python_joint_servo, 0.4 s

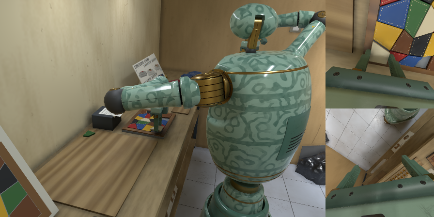R joints 29 134 -3 129 164 -96 55, 307 -363 311, 0 0 -100, 0 100 0, 110. L joints 82 46 -87 122 108 -107 -35, 405 175 42, 0 0 -100, 58 -82 0, 47. Torso joints 279. Base. Camera -384 827 585, 69 -60 -40, -64 -77 4
right.servo_j([0.505, 2.332, -0.046, 2.246, 2.856, -1.668, 0.953])
right.gripper.move(0.110)
left.servo_j([1.436, 0.808, -1.521, 2.135, 1.893, -1.867, -0.609])
left.gripper.move(0.047)
torso.move(0.279)
base.move(0.000, 0.000, 0.000)

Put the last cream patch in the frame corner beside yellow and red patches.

left.servo_j([1.420, 0.805, -1.523, 2.125, 1.872, -1.857, -0.616])
left.gripper.move(0.043)
